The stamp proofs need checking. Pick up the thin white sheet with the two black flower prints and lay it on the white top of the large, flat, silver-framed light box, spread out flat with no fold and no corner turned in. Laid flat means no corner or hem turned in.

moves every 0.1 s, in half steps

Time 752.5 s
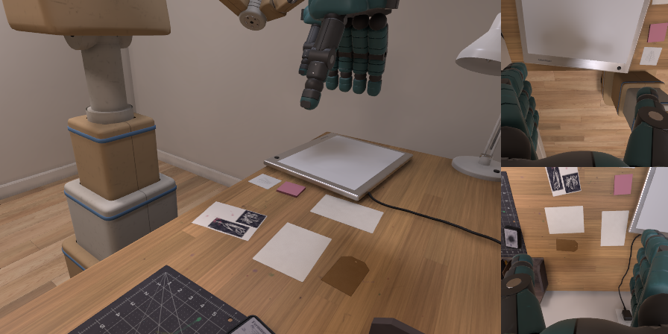C524 R535517392500600500559500581156t500404681i543593684m514593684r486593684l457593684e451454405 L549520502500600500441500420156t500597680i543407683m514407683r486407683l457407683e498482561

R487496502 L496496500
R480500495501502498500t500501500i500499500m500499500r500499500l500499500
R466506483503506495500t500506503i500497501m500497501r500497501l500497501
R454514471504508493500t500502501i500499500m500499500r500499500l500499500
R444520465505510491500t500507503i500497501m500497501r500497501l500497501
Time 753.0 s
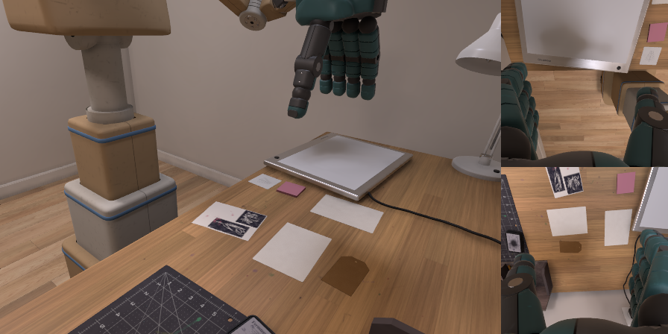C524 R529519388505600502563495578156t500407682i543591684m514591684r486591684l457591684e445467402 L549520502500600499441499420156t500597680i543407683m514407683r486407683l457407683e498482561

R430524465508514491500t500511504i500496502m500496502r500496502l500496502
R419532465508518491500t500511504
R408538468509518489500t500495498i500502499m500502499r500502499l500502499
R400542477509520489500t500497499i500501499m500501499r500501499l500501499
R397546487509520489500t500501501i500499500m500499500r500499500l500499500
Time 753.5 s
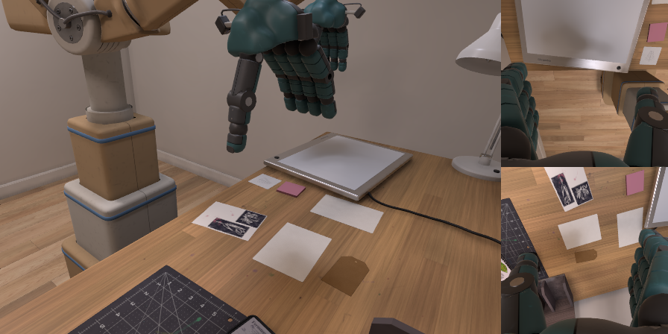C524 R506530380518598509574481565153t500411684i543589685m514589685r486589685l457589685e424495401 L549520502500600500441500420156t500597680i543407683m514407683r486407683l457407683e498482561

R397548494509520489500t500506502i500497501m500497501r500497501l500497501
R398550501511520488500 L497496501
R400554509511520488500
R404556514510520487500t500501500
R408558519510522487500
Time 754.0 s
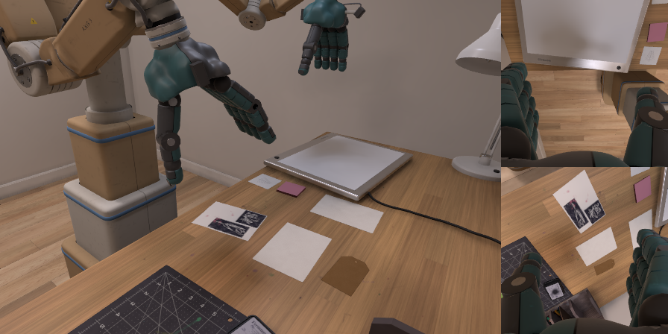C524 R480544381534593513581464547144t500417686i543587686m514587686r486587686l457587686e396516411 L549520502500600500441500420156t500597680i543407683m514407683r486407683l457407683e498482561

R410562524511522488500t500498500
R415568527511520488500t500489495i500504498m500504498r500504498l500504498
R423572530510520487500
R432578530509518489500
R443584532507512492500
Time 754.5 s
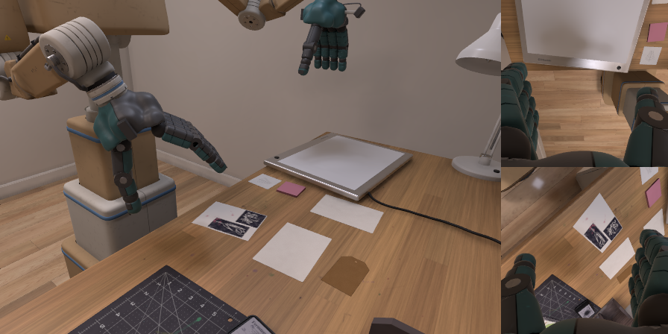C524 R459565389547587514583451527156t500408682i543591684m514591684r486591684l457591684e366523429 L549520502500600500441500420156t500597680i543407683m514407683r486407683l457407683e498482561

R453590530503506495500
R467594525
R483594518
R497584512
R505566507
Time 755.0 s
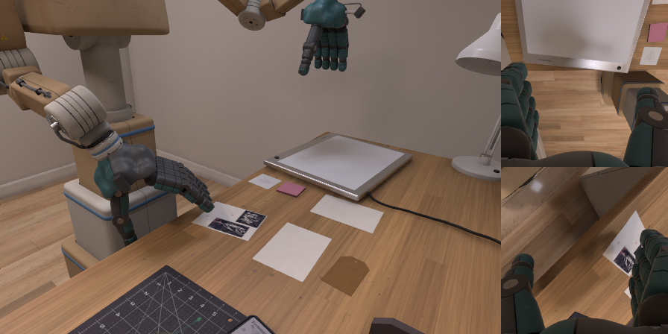C524 R454590395548586514583450525156t500406681i543591684m514591684r486591684l457591684e358522438 L549520502500600500441500420156t500597680i543407683m514407683r486407683l457407683e498482561

R508544502
R505526499
R501510498
hold
hold
hold
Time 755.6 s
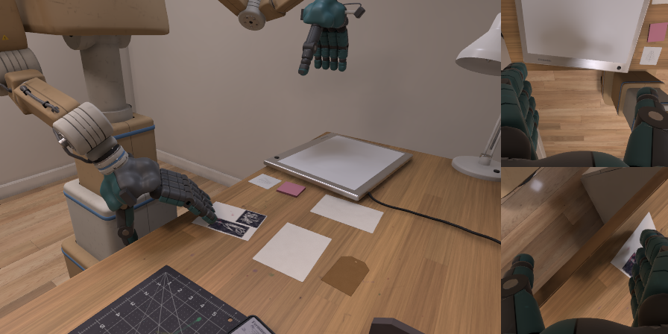C524 R456596395548587514583450525156t500406681i543591684m514591684r486591684l457591684e360522437 L549520502500600500441500420156t500597680i543407683m514407683r486407683l457407683e498482561

hold
hold
R497496498
hold
R497496501
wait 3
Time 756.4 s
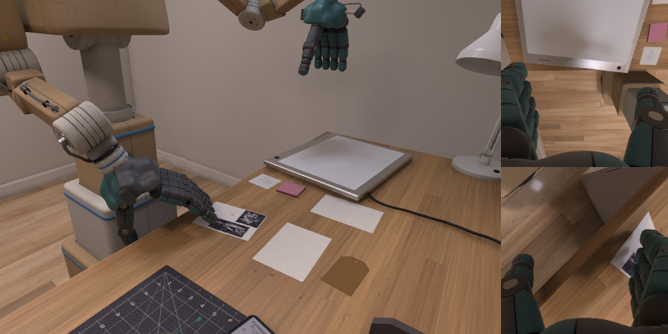C524 R455595395548587514583450525156t500406681i543591684m514591684r486591684l457591684e360522437 L549520502500600500441500420156t500597680i543407683m514407683r486407683l457407683e498482561

R501500498
R505500499
R509500501
R509500501
R509502501
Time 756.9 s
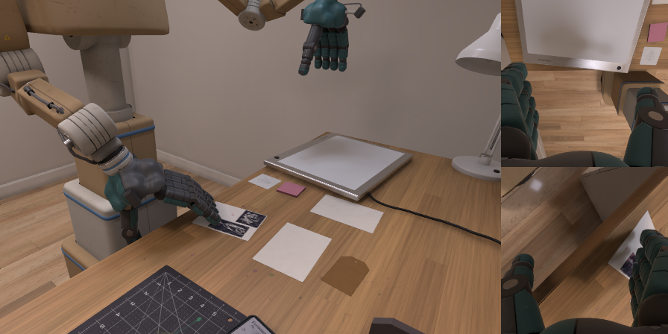C524 R458596395548587514583450525156t500406681i543591684m514591684r486591684l457591684e361522436 L549520502500600500441500420156t500597680i543407683m514407683r486407683l457407683e498482561

R507502500
R507502500
R507500500
R508500502
R503504502
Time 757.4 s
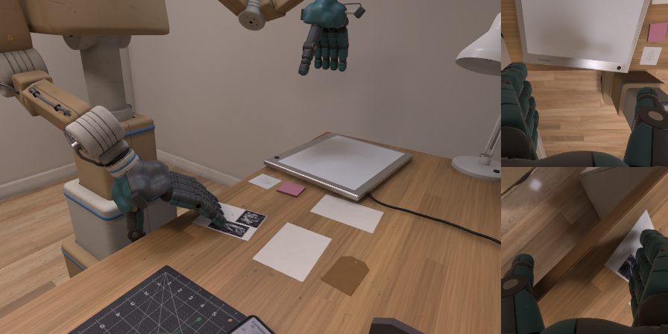C524 R461597395548587514583450525156t500406681i543591684m514591684r486591684l457591684e364522435 L549520502500600500441500420156t500597680i543407683m514407683r486407683l457407683e498482561

R500506500
R497506498
R497506498
R498506499
R498506499
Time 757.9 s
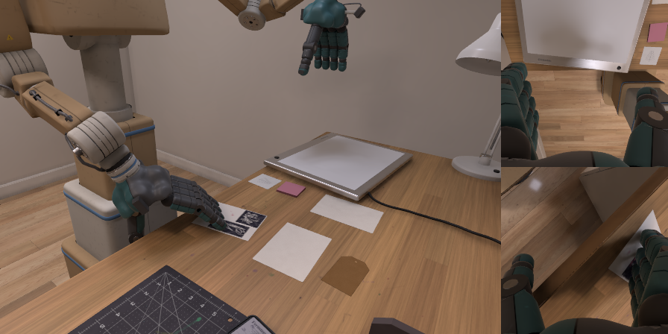C524 R461600395548587514583450525156t500406681i543591684m514591684r486591684l457591684e364522434 L549520502500600500441500420156t500597680i543407683m514407683r486407683l457407683e498482561

R497506501
R497506501
R498496499
hold
hold
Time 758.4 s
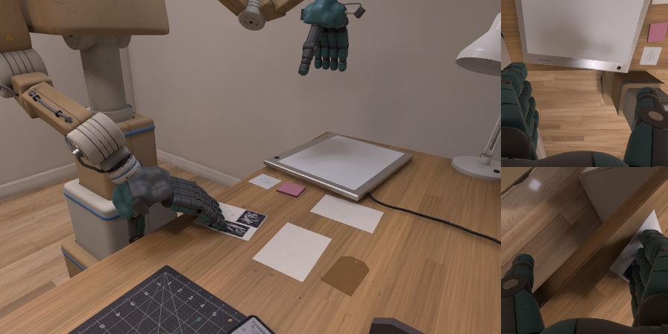C524 R461600395548586514583450525156t500406681i543592683m514592683r486592683l457592683e364522434 L549520502500600500441500420156t500597680i543407683m514407683r486407683l457407683e498482561

R497498501
hold
hold
R492500498
R486502492500498500500
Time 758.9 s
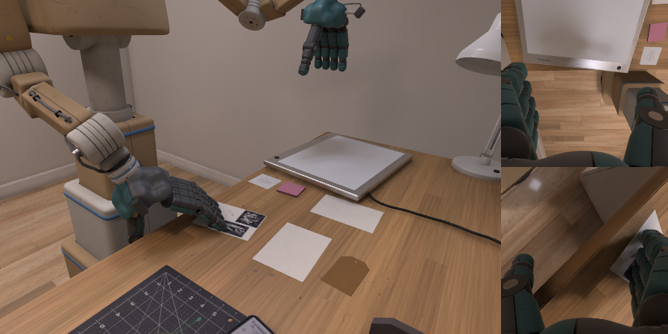C524 R460601395548586514583450525156t500406681i543592683m514592683r486592683l457592683e364522434 L549520502500600500441500420156t500597680i543407683m514407683r486407683l457407683e498482561

R471502483500492500500
R458502476500488500500
R448500470500486500500
R440500468499484502500
R438500464499482502500
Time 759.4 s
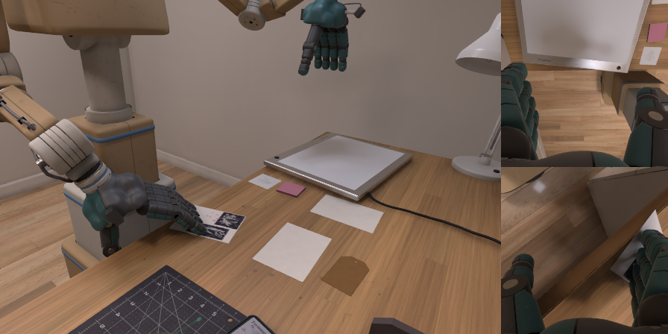C524 R448601387547586520579449535156t500406681i543592683m514592683r486592683l457592683e355523426 L549520502500600500441500420156t500597680i543407683m514407683r486407683l457407683e498482561

R438500464501482503500
R439500465502484501500
R442500469500484500500
R447500472499486502500
R457500475499488502500
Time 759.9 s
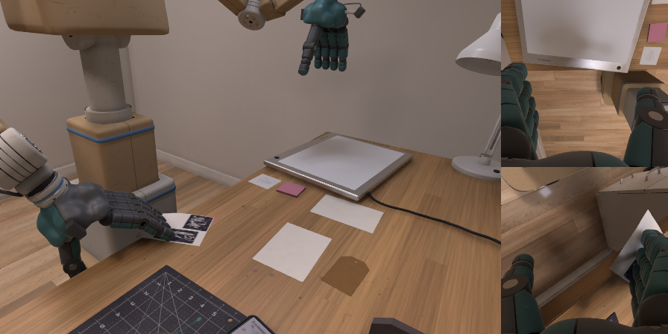C524 R433601379543586526573449546156t500406681i543592683m514592683r486592683l457592683e344521414 L549520502500600500441500420156t500597680i543407683m514407683r486407683l457407683e498482561

R469500482499490502500
R479498488
R489492496502498501500
R494488499
R498490499
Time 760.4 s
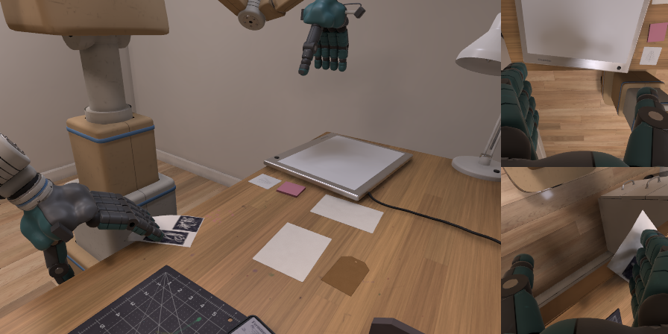C524 R430600377542586528571449549156t500406681i543592683m514592683r486592683l457592683e341519410 L549520502500600500441500420156t500597680i543407683m514407683r486407683l457407683e498482561

hold
R500496500
hold
hold
R501496505500508496500t500502500i500497500m500497500r500497500l500497500 L495500501499504497500t500497500i500503500m500503500r500503500l500503500
R505496512502516489500t500508500i500491500m500491500r500491500l500491500 L495506501498510496500t500491500i500509500m500509500r500509500l500509500
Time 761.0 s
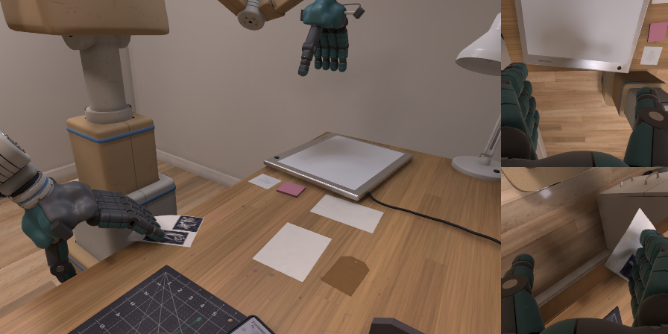C524 R431599377545585527572448546156t500407681i543590684m514590684r486590684l457590684e341519411 L549521502501600499439500421156t500595681i543409684m514409684r486409684l457409684e497482562

R504496516502520485500t500511500i500488500m500488500r500488500l500488500 L492510502494514494500t500488500i500512500m500512500r500512500l500512500
R508496518503524483500t500510499i500488500m500488500r500488500l500488500 L490514501493518492500t500489500i500511500m500511500r500511500l500511500
R509496517503526483500t500510499i500489500m500489500r500489500l500489500 L490516501493518492500t500490500i500511500m500511500r500511500l500511500
R509496517503526483500t500510499i500489500m500489500r500489500l500489500 L491516499493518492500t500490499i500511500m500511500r500511500l500511500
R507494516503524483500t500511500i500489500m500489500r500489500l500489500 L491514499493518492500t500490500i500511500m500511500r500511500l500511500
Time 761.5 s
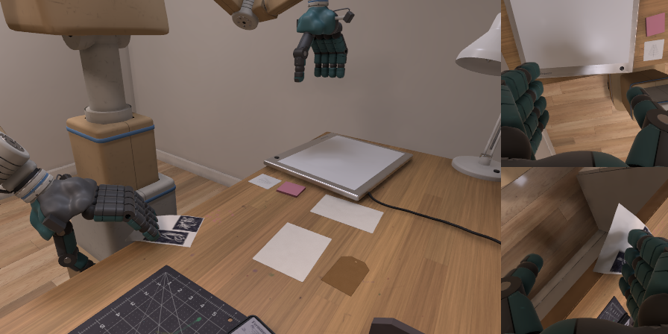C524 R434598382562576517572436527123t500422681i543571684m514571684r486571684l457571684e335519421 L548526502508599492426500433127t500579681i543427684m514427684r486427684l457427684e492482568

R507494516503524483500t500511500i500489500m500489500r500489500l500489500 L492512498493518492500t500490500i500511500m500511500r500511500l500511500
R508494514505524484500t500511500i500489500m500489500r500489500l500489500 L490512497493518492500t500490500i500511500m500511500r500511500l500511500
R506494513505522484500t500511500i500489500m500489500r500489500l500489500 L490512497492518493500t500490500i500511500m500511500r500511500l500511500
R506494513503522483500t500511500i500489500m500489500r500489500l500489500 L491512495492518493500t500490500i500511500m500511500r500511500l500511500
R505494515502522485500t500511500i500488500m500488500r500488500l500488500 L490512494493518492500t500490500i500511500m500511500r500511500l500511500
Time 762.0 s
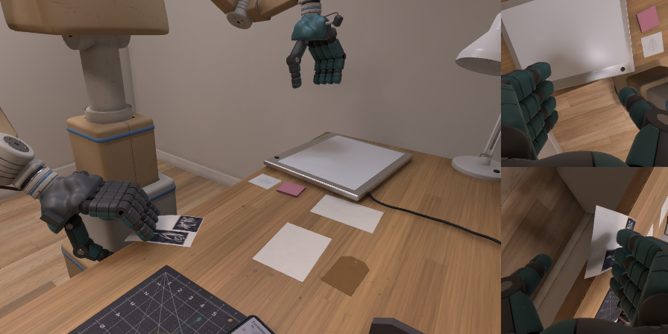C524 R436597385575566504565425509093t500436681i543555684m514555684r486555684l457555684e332518433 L546530501513598484415502447097t500566681i543443684m514443684r486443684l457443684e487482574

R505494512502522485500t500511500i500488500m500488500r500488500l500488500 L490512494493518492500t500490500i500511500m500511500r500511500l500511500
R505492512504522486500t500511500i500488500m500488500r500488500l500488500 L491510492493520492500t500490500i500511500m500511500r500511500l500511500
R503494511504520486500t500511500i500488500m500488500r500488500l500488500 L489510491495518493500t500490500i500512500m500512500r500512500l500512500
R504492509503518488500t500511500i500488500m500488500r500488500l500488500 L489510491495518493500t500490500i500512500m500512500r500512500l500512500
R504494509502516489500t500512500i500487500m500487500r500487500l500487500 L490510490493518492500t500489500i500511500m500511500r500511500l500511500
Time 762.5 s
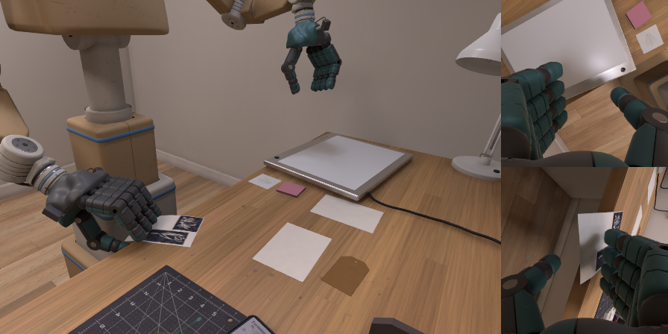C524 R438595388582556490556417495061t500450681i543537684m514537684r486537684l457537684e333516444 L544534499516596476407507463068t500554681i543460684m514460684r486460684l457460684e482483578

R505494507501512491500t500512500i500487500m500487500r500487500l500487500 L488508489493518492500t500489499i500506499m500506499r500506499l500506499
R503494506501508494500t500512500i500487500m500487500r500487500l500487500 L488508489492518493500t500489499i500504499m500504499r500504499l500504499
R501492505t500513500i500487500m500487500r500487500l500487500 L489508487492518493500t500488500i500502500m500502500r500502500l500502500
R503490506t500513500i500494500m500494500r500494500l500494500 L488508489493518492500t500495499i500504500m500504500r500504500l500504500
R503490506t500513500i500494500m500494500r500494500l500494500 L487508486493520492500t500499500i500501500m500501500r500501500l500501500
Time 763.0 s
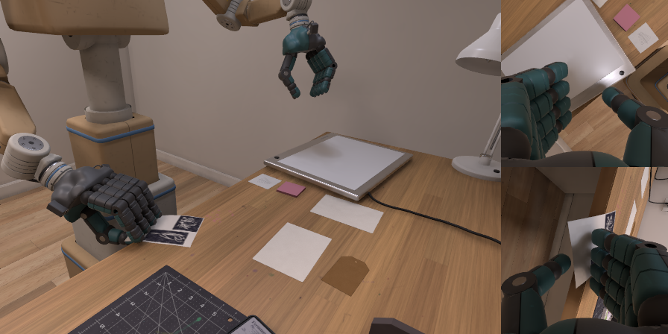C524 R440594390584553486552415492028t500466681i543520684m514520684r486520684l457520684e334515449 L542537495519593467403512480049t500541680i543467683m514467683r486467683l457467683e478484581

R501492505t500513500 L487508486493520492500t500499500
R502494504t500503499i500497499m500497499r500497499l500497499 L487506486493518492500t500490498i500503499m500503499r500503499l500503499
R502492504t500510496i500495498m500495498r500495498l500495498 L487506486493518492500t500498500i500499500m500499500r500499500l500499500
R501492503t500505500i500499500m500499500r500499500l500499500 L488506484493518492500t500497499i500501500m500501500r500501500l500501500
R501492503t500506499i500498500m500498500r500498500l500498500 L488506484492518493500t500500501i500498501m500498501r500498501l500498501
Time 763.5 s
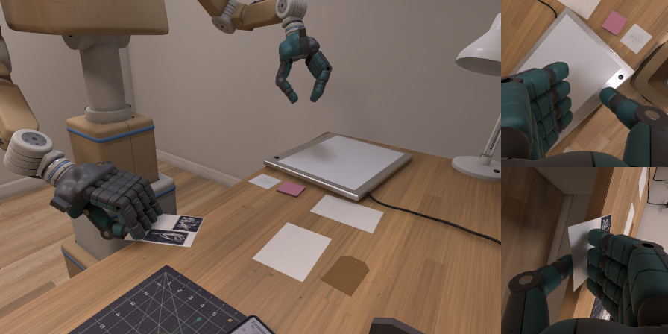C524 R440592391584553486553415492012t500477680i543516683m514516683r486516683l457516683e335515450 L539540491519589458402519497044t500537680i543467683m514467683r486467683l457467683e473487582

R501492503t500511497i500496499m500496499r500496499l500496499 L487506483492518493500
R501494503t500502500i500502500m500502500r500502500l500502500 L488506481495518493500i500499500m500499500r500499500l500499500
R501494503t500500501 L488504481495518493500
R499492502 L488504481493518492500
R499492502 L487504483493518492500
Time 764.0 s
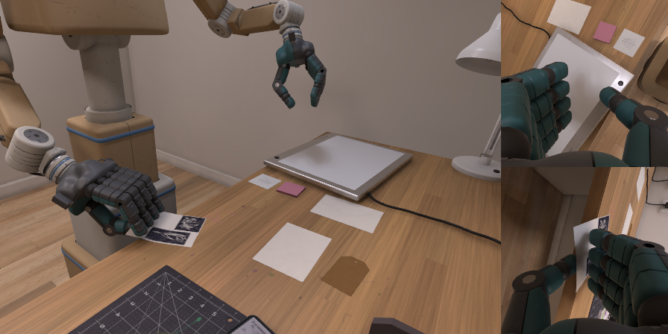C524 R441591392584553486552415492011t500480680i543517683m514517683r486517683l457517683e335515452 L536543486517585450404527513045t500537681i543466683m514466683r486466683l457466683e470490580

R499494502 L486504480493518492500
R499494502 L487504479492520493500
R499494502 L487504479492520493500
R499494502 L487502479493518492500
R499494502 L486502480495518493500
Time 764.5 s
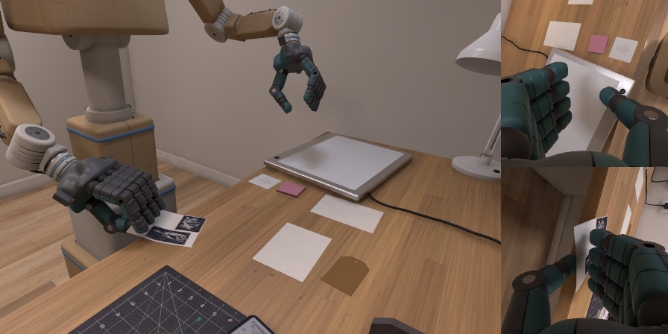C524 R442590392584553486553415492012t500480680i543518683m514518683r486518683l457518683e335514453 L533544480513580442411535528045t500537681i543466683m514466683r486466683l457466683e467494578

L486502480495518493500
L489502480494516494500
L489500482494514494500
L491500488496510495500
L492500493498506496500
